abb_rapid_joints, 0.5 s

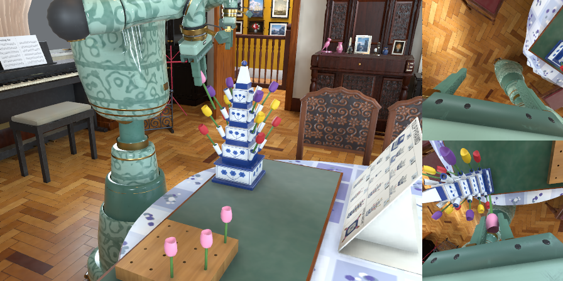R joints 55 82 -47 130 130 -99 -90, 331 -299 388, 5 30 -95, -23 -93 -30, 24. L joints 97 76 -83 125 -125 122 -172, 346 340 422, 0 0 -100, 1 -100 0, 110. Torso joints 443. Base. Camera 506 -1281 568, -14 93 -34, 99 15 1
T_ROB_R: MoveAbsJ [55.4,82.3,-47.2,130.5,129.9,-98.9,-89.8], vmax, fine, tool0;
T_ROB_R: g_MoveTo 24.5;
T_ROB_L: MoveAbsJ [97.2,76.3,-82.9,125.4,-124.7,122.2,-172.0], vmax, fine, tool0;
T_ROB_L: g_MoveTo 110.0;
Set_torso [442.8];
Set_base [0.0,0.0,0.0];

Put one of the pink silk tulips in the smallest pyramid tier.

T_ROB_R: MoveAbsJ [70.8,68.8,-50.4,136.3,133.7,-106.1,-67.3], vmax, fine, tool0;
T_ROB_R: g_MoveTo 19.6;
T_ROB_L: MoveAbsJ [97.4,76.4,-82.8,125.4,-124.7,122.4,-172.1], vmax, fine, tool0;
Set_torso [441.5];
